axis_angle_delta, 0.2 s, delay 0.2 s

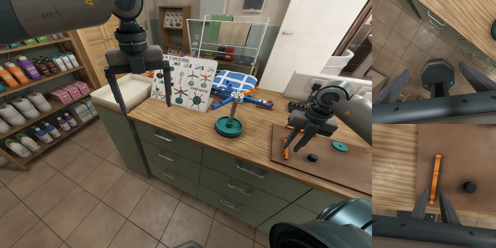R 359 -573 62, 0 0 -100, -72 -70 0, 28. L 522 -17 285, 0 0 -100, 0 -100 0, 128. Base. Camera 134 -27 541, 71 -22 -67, -30 -96 0

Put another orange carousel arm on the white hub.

right position: 0.1 0.2 -2.7
left position: 0.0 0.0 0.0
